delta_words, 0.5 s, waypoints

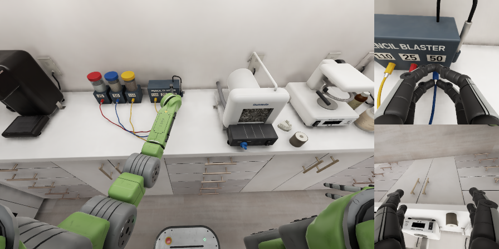R 611 596 160, 15 88 44, -99 12 8, 126, tips 18 -74 147, 18 74 147, -18 74 147, -18 -74 147. L -81 618 689, -4 62 79, 100 0 5, 0, tips 18 2 146, 18 -7 147, -18 -10 147, -18 7 147. Base. Camera 675, 0 78 63, 100 0 0

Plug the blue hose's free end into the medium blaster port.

R right 0r500500500 L left 1 up 1 away 6 tipaway 0t500469476i500545463m500544466r500457465 B500500500
